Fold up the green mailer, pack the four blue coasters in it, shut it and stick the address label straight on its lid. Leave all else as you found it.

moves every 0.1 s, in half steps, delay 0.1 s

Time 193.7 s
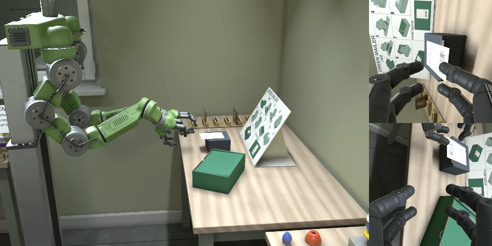C520 R490673661547570554578439512045t518470646i518530647m482530646r482470647e394649595 L508679708591541510460591495022t518519647i518481647m482481646r482519647e375658691

L513562503503502469500
L519570505504502466500
L526552507505502471500
L534534511502500480500
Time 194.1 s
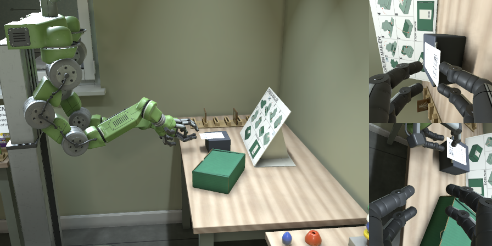C520 R490673661547570554578439512045t518470646i518530647m482530646r482470647e394649595 L511689708597523509477597498022t518519647i518481647m482481646r482519647e376663691

L540516509501498489500
L528502503
hold
hold
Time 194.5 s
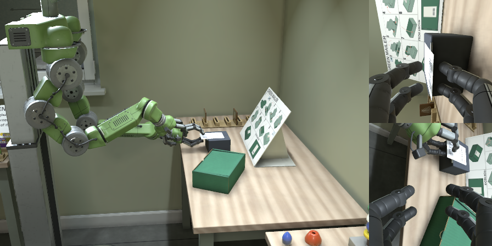C520 R490673661547570554578439512045t518470646i518530647m482530646r482470647e394649594 L518692710598516510484599498022t518519647i518481647m482481646r482519647e382666692

Lt500497500i500503500m500502500r500497500
Lt500494500i500505500m500504500r500495500
L500500500m500504500
Lt500494500i500505500m500504500r500495500
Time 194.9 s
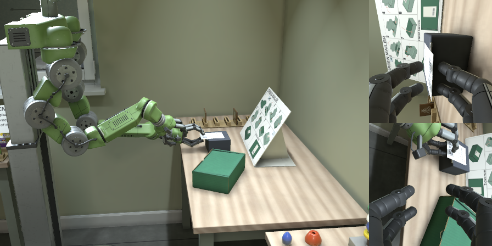C520 R490673661547570554578439512045t518470646i518530647m482530646r482470647e394649594 L518692710598516510484599498018t518517647i518483647m482483646r482517647e382666692

Lt500494500i500505500m500504500r500495500
Lt500495500i500505500m500504500r500495500
Lt500494500i500505500m500505500r500495500
Lt500495500i500505500m500505500r500495500
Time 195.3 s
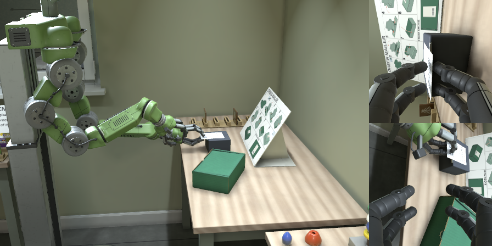C520 R490673661547570554578439512045t518470646i518530647m482530646r482470647e394649594 L518693710598516510484599498003t518509647i518489647m482488646r482511647e382666692

L497496500i500505500m500505500r500495500
L499484498i500502500m500505500r500495500
L500470500m500503500r500499500
L500462500t500494497i500506497m500505497r500495497
